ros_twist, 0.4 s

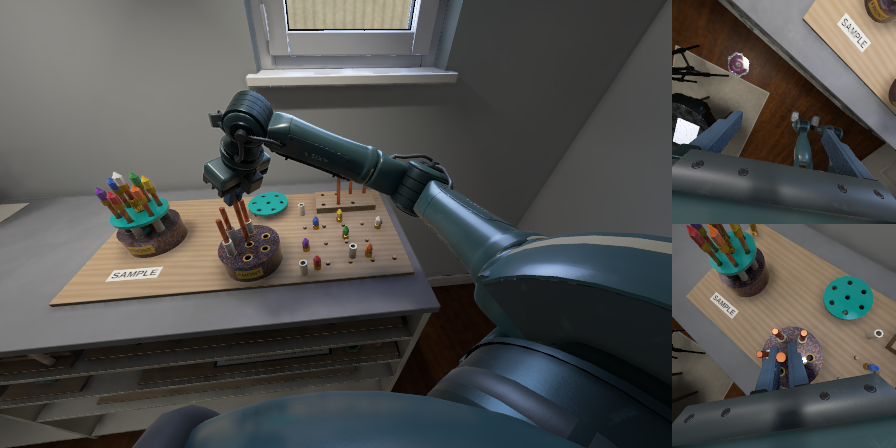R 575 -75 209, 47 24 -85, 44 -90 0, 11. L 466 368 296, 0 0 -100, 0 -100 0, 110. Base. Head -32 40. Camera 102 -44 490, 65 -40 -65, -52 -85 0

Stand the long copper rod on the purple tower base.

right_twist: {linear: {x: -0.001, y: 0.001, z: -0.052}, angular: {x: 0.00, y: 0.00, z: 0.00}}
right_gripper: {position: 0.000}
left_twist: {linear: {x: 0.000, y: 0.000, z: 0.000}, angular: {x: 0.00, y: 0.00, z: 0.00}}
left_gripper: {position: 0.110}
cmd_vel: {linear: {x: 0.000, y: 0.000}, angular: {z: 0.000}}
head: {pan: 0.00, tilt: 0.00}
